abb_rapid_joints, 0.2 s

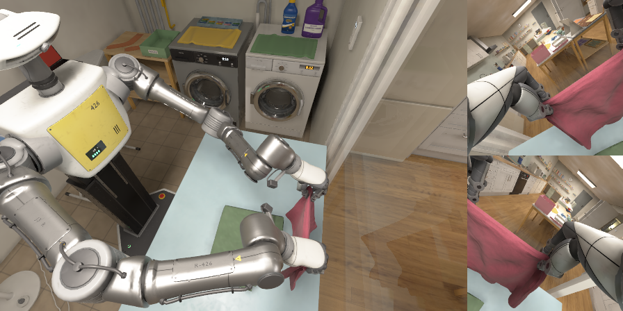R joints 82 35 -70 50 -113 44 -153, 880 -93 307, 20 3 -98, 96 21 20, 2, tips 16 35 134, 25 52 135, 2 54 137, -12 51 132. L joints 60 16 -33 73 11 -78 48, 854 104 308, 21 3 -98, -97 -11 -21, 3, tips 16 -34 135, 25 -51 135, 9 -54 137, -11 -53 132. Torso joints 805. Base. Camera 768 -300 986, -26 55 -80, 92 38 -4
T_ROB_R: MoveAbsJ [82.1,35.0,-70.5,49.8,-112.6,43.9,-153.1], vmax, fine, tool0;
T_ROB_R: g_MoveTo 2.2;
T_ROB_R: Set_thumb [16.0,34.8,134.0];
T_ROB_R: Set_index [25.0,52.4,135.1];
T_ROB_R: Set_middle [2.2,54.1,136.6];
T_ROB_R: Set_ring [-11.5,51.1,131.9];
T_ROB_L: MoveAbsJ [59.7,16.5,-33.4,72.6,10.5,-78.4,48.3], vmax, fine, tool0;
T_ROB_L: g_MoveTo 2.6;
T_ROB_L: Set_thumb [15.7,-33.9,135.1];
T_ROB_L: Set_index [25.4,-51.4,134.9];
T_ROB_L: Set_middle [9.3,-54.0,136.8];
T_ROB_L: Set_ring [-11.3,-53.2,132.5];
Set_torso [804.8];
Set_base [0.0,0.0,0.0];

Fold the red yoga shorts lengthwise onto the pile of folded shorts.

T_ROB_R: MoveAbsJ [81.6,33.7,-70.4,47.2,-112.9,42.0,-154.3], vmax, fine, tool0;
T_ROB_R: g_MoveTo 0.0;
T_ROB_R: Set_thumb [19.9,71.6,117.1];
T_ROB_R: Set_index [19.0,31.9,124.5];
T_ROB_R: Set_middle [5.5,40.9,129.3];
T_ROB_R: Set_ring [-11.4,50.9,131.7];
T_ROB_L: MoveAbsJ [59.4,16.4,-33.7,70.6,9.8,-75.6,48.6], vmax, fine, tool0;
T_ROB_L: g_MoveTo 0.0;
T_ROB_L: Set_thumb [20.7,-75.7,116.1];
T_ROB_L: Set_index [18.6,-31.5,125.1];
T_ROB_L: Set_middle [5.1,-40.6,129.4];
T_ROB_L: Set_ring [-11.2,-51.1,131.6];
